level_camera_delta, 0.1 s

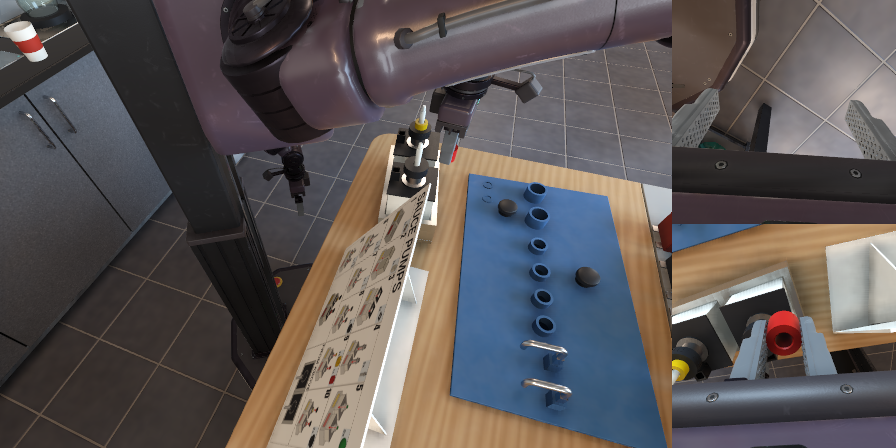R 188 430 504, 0 100 0, -44 0 -90, 27. L -159 935 853, 0 100 0, -19 0 98, 110. Base. Camera 1478, -2 78 62, 100 3 0

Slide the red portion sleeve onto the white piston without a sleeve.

R478499543500500500494 L500500500500500500500 B500500500
